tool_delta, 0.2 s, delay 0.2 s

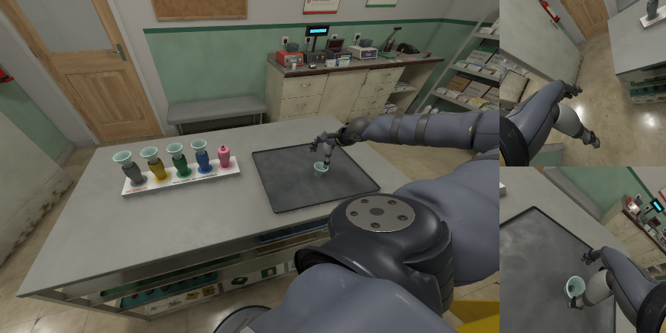R 282 472 532, -1 100 0, -21 0 98, 85, tips 15 -3 125, 24 97 126, 7 96 125, -10 40 66, -22 39 59. L -579 285 -183, 0 100 0, 65 0 -76, 96, tips 15 12 123, 21 -106 124, 4 -106 125, -13 -107 122, -28 -104 102. Base. Head -41 45. Camera 580, 0 70 71, 100 0 0

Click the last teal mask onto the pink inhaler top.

R476495523500500500499t500501500i500499500r500500500l500500500 L500500500
